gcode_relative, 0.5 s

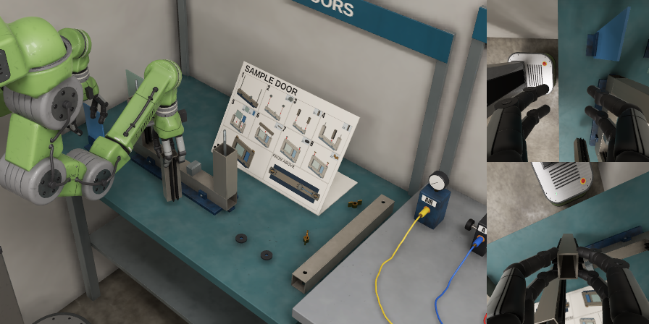R 436 -132 962, 0 0 -100, 36 93 0, 24, tips 18 -20 145, 18 21 146, -18 20 145, -18 -20 145. L 378 148 961, 0 -1 -100, 100 1 0, 57, tips 18 37 146, 18 -37 146, -18 -37 146, -18 36 146. Base. Camera -471 -1221 2121, 57 52 -64, 68 -74 1

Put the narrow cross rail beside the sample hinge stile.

T1 G91 G1 X-0.2 Y-1.1 Z0.0 A0.0 B0.0 C0.0 S9.3
T2 G91 G1 X-0.2 Y-1.1 Z0.2 A0.0 B0.0 C0.0 S57.5
M100 (base) 14.3 42.1 0.0
